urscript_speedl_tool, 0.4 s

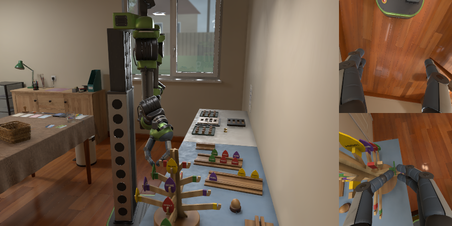R -53 397 859, -19 76 -62, -96 0 29, 6, tips 0 -12 143, 12 10 146, -12 11 146. L -154 517 2047, 0 100 0, -100 0 5, 126, tips 0 75 145, 12 -74 147, -12 -74 147. Base. Camera 1404, 0 24 97, 100 0 0

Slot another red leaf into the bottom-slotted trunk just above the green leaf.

speedl(in_tool([-0.064, -0.038, -0.058, 0.06, 0.00, -0.07]), a=5) # right
rq_move(228) # right
set_thumb([0.000, -0.007, 0.001]) # right
set_index([0.000, 0.002, 0.001]) # right
set_middle([0.000, 0.002, 0.000]) # right
speedl(in_tool([0.000, 0.000, 0.000, 0.00, 0.00, 0.00]), a=5) # left
rq_move(0) # left
set_thumb([0.000, 0.000, 0.000]) # left
set_index([0.000, 0.000, 0.000]) # left
set_middle([0.000, 0.000, 0.000]) # left
set_base([0.000, 0.000, 0.000])
